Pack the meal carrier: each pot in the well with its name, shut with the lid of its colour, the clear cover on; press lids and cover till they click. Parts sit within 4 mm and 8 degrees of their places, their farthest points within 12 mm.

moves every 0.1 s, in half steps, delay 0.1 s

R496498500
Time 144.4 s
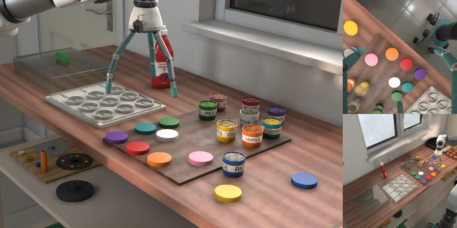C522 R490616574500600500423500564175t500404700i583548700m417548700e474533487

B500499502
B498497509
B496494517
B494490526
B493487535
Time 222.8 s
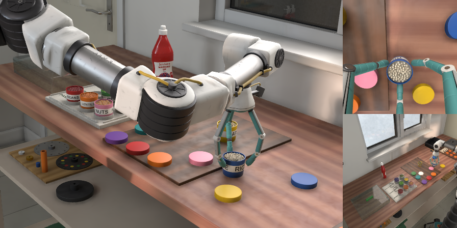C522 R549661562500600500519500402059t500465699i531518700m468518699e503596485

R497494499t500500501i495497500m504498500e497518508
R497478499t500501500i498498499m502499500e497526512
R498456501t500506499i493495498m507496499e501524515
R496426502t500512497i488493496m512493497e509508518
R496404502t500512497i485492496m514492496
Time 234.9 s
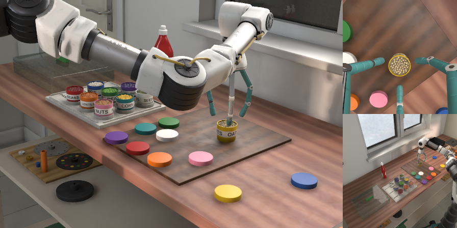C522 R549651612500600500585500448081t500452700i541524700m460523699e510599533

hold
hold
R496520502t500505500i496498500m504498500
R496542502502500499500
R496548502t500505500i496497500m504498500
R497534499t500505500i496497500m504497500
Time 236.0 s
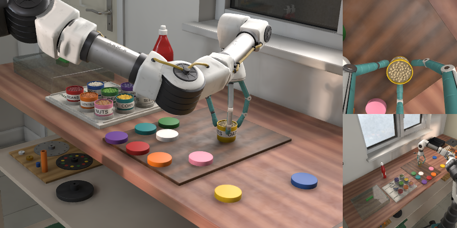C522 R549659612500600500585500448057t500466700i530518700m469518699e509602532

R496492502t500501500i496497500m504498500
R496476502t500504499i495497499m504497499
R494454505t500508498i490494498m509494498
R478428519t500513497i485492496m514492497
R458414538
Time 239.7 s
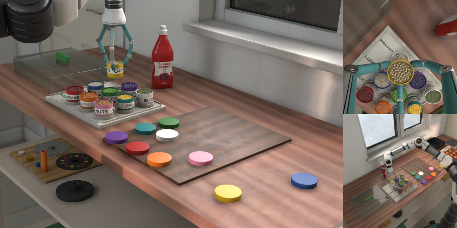C522 R456642706500600500585500448053t500469699i529517700m471517699e483539625

Ri485492496m514493497
hold
hold
R496520497
R495542498502500499500
R495560498
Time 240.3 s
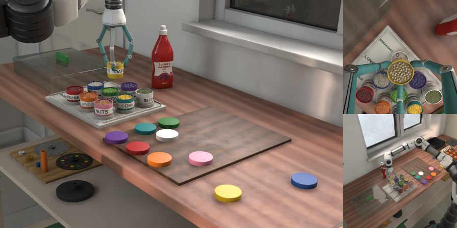C522 R456647706500600500585500448053t500469699i528517700m471517699e482540626

R496560500e488520517
R496550497503500501500e491516513
R498534496
R498524496
R498516496
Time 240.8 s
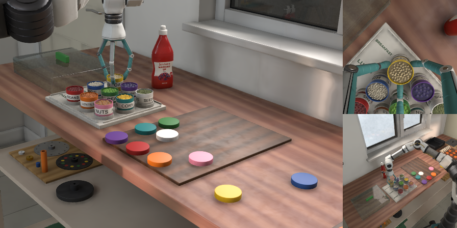C522 R456657707500600501585501448053t500469699i528517700m471518699e480543628

R499510498
hold
R498498496
hold
hold
Rt500505499i493496498m507496499
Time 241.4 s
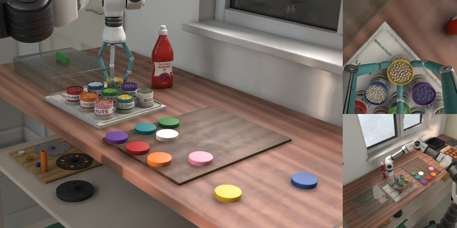C522 R456658707500600502585501448054t500468699i529518700m470518699e480544629

R498496496t500501500i500500501m500500501
Rt500499500i501500500m499501500
Rt500498500i501501500m499501500
R498496496t500498500i501501500m498501500
R498492496t500498500i502501500m498501500
R499476494t500491500i507503500m493504500
R503458488t500486500i511506500m489506500
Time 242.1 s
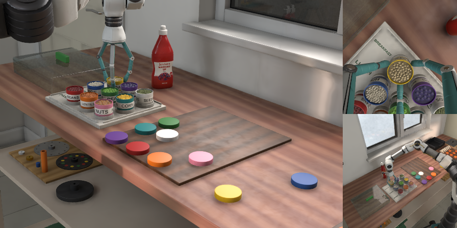C522 R456657706500600502585501448064t500463700i533520700m466520700e481543628

R518444467500504500500t500487500i511506500m489506500
R536442441500506500500m494503500
R555454416500510500500t500497500
R565470400497512499500
R571486393497514499500
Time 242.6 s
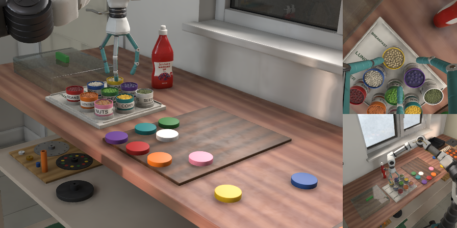C522 R463647697500600502583501444088t500450700i543525700m456525700e492537615

R570494391497514499500
R570500391498514501500e582546389
R567502395498514501500e579566387
R552504415497510499500e563576405
R533502440497508499500e543574433
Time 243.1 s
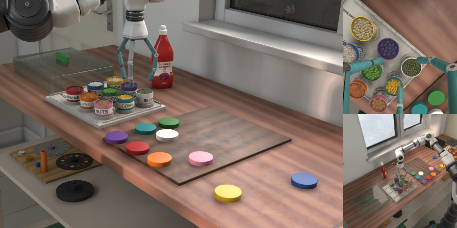C522 R479647674499600502577502436088t500450700i544526700m456525700e510547591

R522502458e528566453
R521500465499504498500e522558458
R518500465499504498500e517544461
R517498465499504498500e510514466
R523500456499504498500
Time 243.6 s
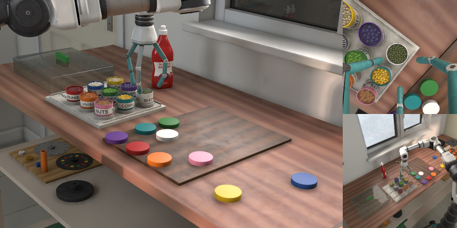C522 R485648665500600501574501433088t500450700i544526700m456525700e515557581

R538502435499508498500
R556506413498512501500
R568512396498514501500
R571520395498514501500
R566534402500514500500
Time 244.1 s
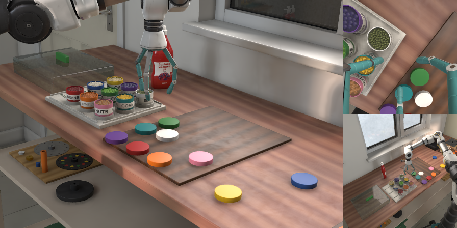C522 R496649650500600501570500428088t500450700i544526700m456525700e512536569

R553546417500514500500
R537550442500514500500
R519546466498514501500
R508528485
R501512493
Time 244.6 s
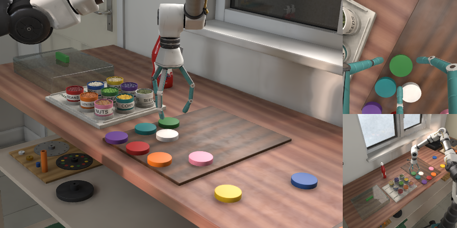C522 R506659636500600500561501421088t500450700i544526700m456525700e512533564

hold
R496498497
hold
hold
hold
R497498499
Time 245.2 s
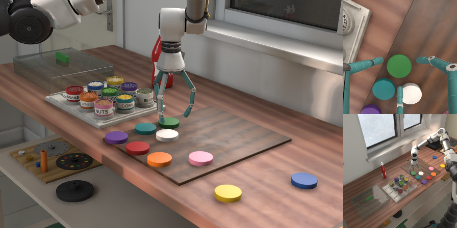C522 R506660636500600500561500421088t500450700i544526700m456525700e512533564

R496498502
hold
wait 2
R496514497t500501500i499499500m501499500
R496528497t500505500i496497500m504497500
R496532497
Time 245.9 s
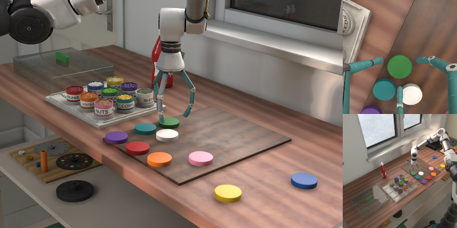C522 R505662636500600500561500421087t500450700i543525700m457525700e512535565

R499522498t500505500i496498500m504498500
R499510498t500505500i496498500m505498500
Rt500505500i495497500m505498500
Rt500505500i495497500m504497500
Rt500505500i495497500m504497500
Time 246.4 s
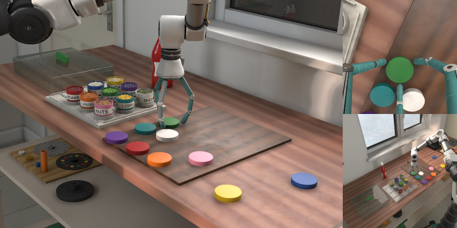C522 R506666636500600500561500421070t500459700i536521700m464521700e513537566

Rt500505500i495497500m504497500
R496494497t500505500i495497500m505498500
R496478497t500503499i496498499m504498499
R496458500t500507499i491495498m509495498
R484432508t500509498i488493497m511493497
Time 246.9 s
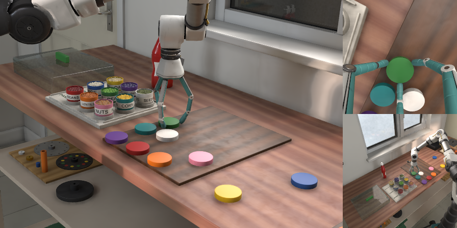C522 R505663637500600500561500421062t500463700i532519700m467519700e512535565

R469414519499496498500
R443416538500492500500
R422430555500488500500
R406456567500484500500
R400476573500484500500
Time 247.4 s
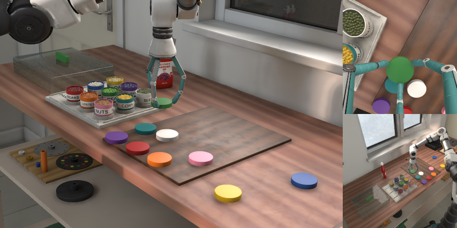C522 R495649644500600500565500424061t500464699i532519700m467519699e511533568

R403490571500484500500
R408496567500486500500
R420496556501488502500e515618555
R439496543503492501500e507586543
R452494534503494501500e492524544
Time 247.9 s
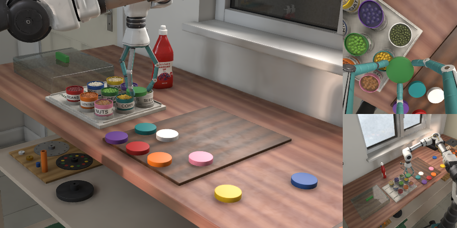C522 R475647659500600499573499432061t500464699i532519700m467519699e514553581

R457494530502494499500e478464551
R455496531502492499500e471444554
R448496536502492499500e462438560
R436496546503488501500e451440574
R426496553501486502500e443450585
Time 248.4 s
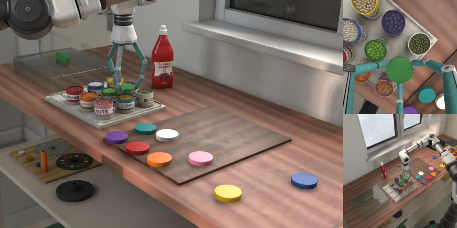C522 R466647665501600500576499435061t500464699i532519700m467519699e506541595

R429498550501484502500
R447500537501486502500
R470498517
hold
hold
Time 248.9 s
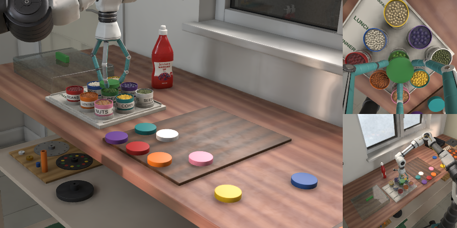C522 R455647674500600500582499443061t500464699i532519700m467519699e498535606

hold
hold
hold
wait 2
R502504514490500503500
R503512530480500505500
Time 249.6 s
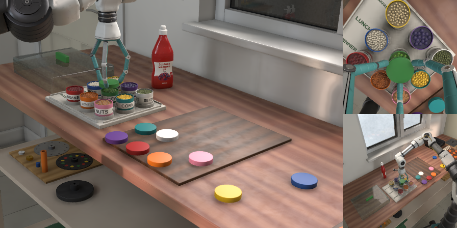C522 R455647674500600500582500443061t500464699i532519700m467519699e498536606

R502518532476498505500
R499520521478498506500i490492497m510493498
R498516505
R497512495
R497508490
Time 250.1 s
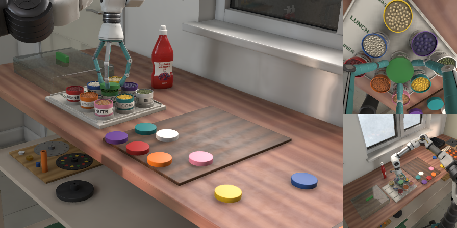C522 R455651677496599485583495444061t500463699i532518699m467519699e492538615

R495504489
R497502488504500498500
R497504488508500498500
R497506490515500495500
R497508490519500493500i489494498m509494498
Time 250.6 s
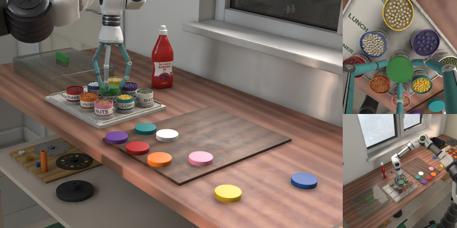C522 R455653677497599489583496444061t500463699i533518699m468518699e493538613

R497508493517500494500
R496510495512500497500
R498506496506500499500
R498504496
hold
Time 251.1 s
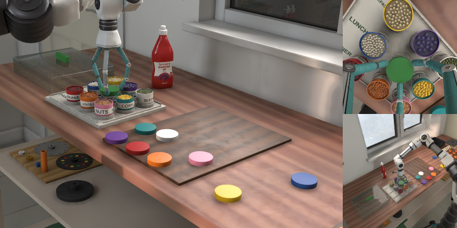C522 R455654677500600499583499444061t500463699i532519699m468519699e495537611

hold
R498500496t500506499i492495499m507495499
Rt500502500i497498500m502498500
Rt500499500i501500500m499500500
Rt500499500i501501500m499501500
R498498496t500498500i501501500m498501500
R500494496t500498500i502501500m498501500
R505478491t500494500i504503500m495503500
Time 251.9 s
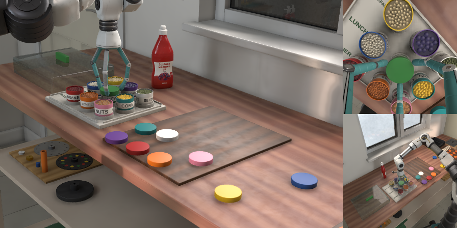C522 R455655676500600499583499444067t500461699i534520699m465520699e495537611

R515462484500502500500t500489500i509505500m491505500
R537454462502504499500
R560460440502506499500
R569474431500508500500e569548403
R565486436e561564411
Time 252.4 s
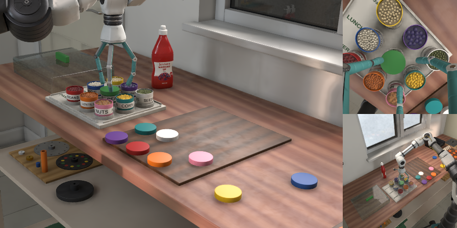C522 R464647668500600500581500441087t500450699i543525699m457525699e505540597

R557494444499506498500e557590415
R549496450e546594425
R537498458499504498500e531572441
R529498464e514520460
R526498467499502498500e503474470
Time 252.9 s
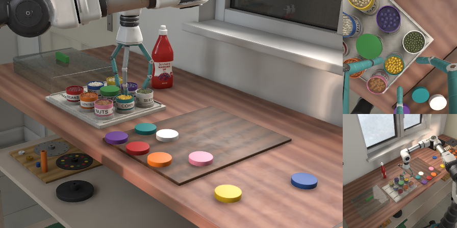C522 R474647659499600500579500438087t500450699i543525699m457525699e514555581

R527496469499502498500e496442473
R529496468499504498500
R535496463
R554498447500506500500
R575498426500508500500
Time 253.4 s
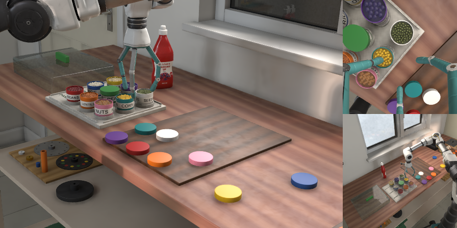C522 R481647652500600499578499437087t500450699i543525699m457525699e513541574

R592498409500510500500
R596498405500510500500
R598498404500510500500
R597500407500510500500
R596500405500510500500
